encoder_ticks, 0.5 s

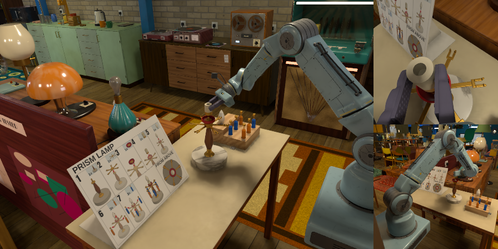R joints 18 44 -7 94 61 80 25, 672 -79 272, 53 73 -43, 81 -59 -1, 29. Torso joints 525. Camera 114 850 760, 52 -71 -47, -82 -56 -6
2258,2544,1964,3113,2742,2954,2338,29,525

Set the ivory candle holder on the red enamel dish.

2263,2551,1971,3118,2753,2955,2317,0,525
